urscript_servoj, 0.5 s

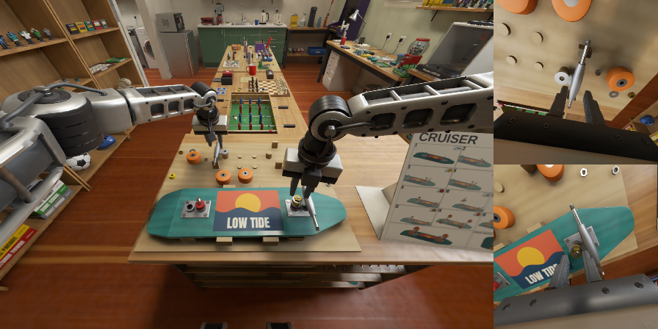R joints 106 40 -113 119 -85 74 88, 371 -138 123, 0 0 -100, -22 -98 0, 25. L joints 89 15 -103 55 -93 67 -138, 628 119 84, 26 0 -97, 0 100 0, 30. Torso joints 457. Base. Head 0 45. Camera 121 0 473, 71 0 -71, 0 -100 0
servoj([1.8552, 0.7019, -1.9661, 2.0740, -1.4800, 1.2883, 1.5368]) # right
rq_move(196) # right
servoj([1.5510, 0.2643, -1.7996, 0.9558, -1.6293, 1.1723, -2.4039]) # left
rq_move(185) # left
set_torso([0.457])
set_base([0.000, 0.000, 0.0000])
set_head([-0.0019, 0.7859])

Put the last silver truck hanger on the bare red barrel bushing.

servoj([1.4973, 0.2412, -1.8108, 0.9093, -1.6462, 1.1231, -2.4175]) # left
set_base([0.000, 0.000, 0.0003])
set_head([-0.0042, 0.7844])
